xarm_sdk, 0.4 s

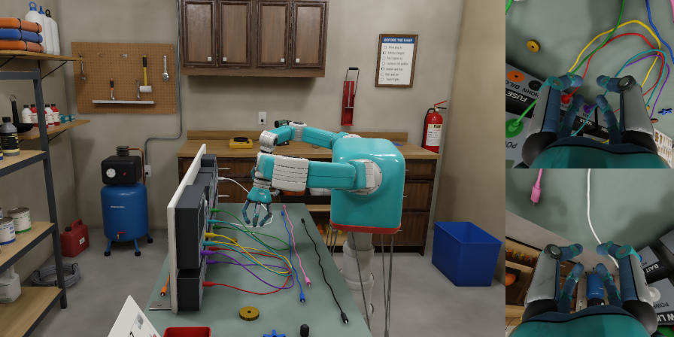R 460 -186 148, 19 -15 -97, 98 8 18, 32, tips 0 -23 124, 22 0 123, 0 22 123, -23 0 123. L 387 287 128, 13 17 -98, -97 -19 -16, 31, tips 0 22 123, 23 0 123, 0 -22 123, -23 0 123. Base. Camera 137 1499 626, 20 -95 -24, -98 -21 2
right.set_servo_cartesian([460.2, -185.6, 147.6, 169.7, 9.2, 93.0])
right.set_gripper_position(214)
right.move_thumb(0.0, -22.7, 123.5)
right.move_index(22.3, 0.0, 123.0)
right.move_middle(0.0, 22.4, 122.8)
right.move_ring(-22.6, 0.0, 123.3)
left.set_servo_cartesian([387.4, 286.8, 128.3, -170.5, 7.9, -77.5])
left.set_gripper_position(210)
left.move_thumb(0.0, 22.5, 123.2)
left.move_index(22.5, 0.0, 123.1)
left.move_middle(0.0, -22.0, 123.0)
left.move_ring(-22.7, 0.0, 123.3)
base.move(0.0, 0.0, 0.0)

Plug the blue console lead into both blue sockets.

right.set_servo_cartesian([406.4, -187.1, 120.7, 170.3, 8.5, 68.9])
right.move_thumb(0.0, -22.7, 123.6)
right.move_index(23.0, 0.0, 123.2)
right.move_middle(0.0, 22.4, 122.7)
right.move_ring(-22.6, 0.0, 123.0)
left.set_servo_cartesian([339.0, 388.3, 117.9, -171.3, 7.9, -57.0])
left.set_gripper_position(211)
left.move_thumb(0.0, 22.3, 123.2)
left.move_index(22.2, 0.0, 123.5)
left.move_middle(0.0, -21.9, 123.0)
left.move_ring(-23.0, 0.0, 123.6)
base.move(0.1, 0.0, 0.0)
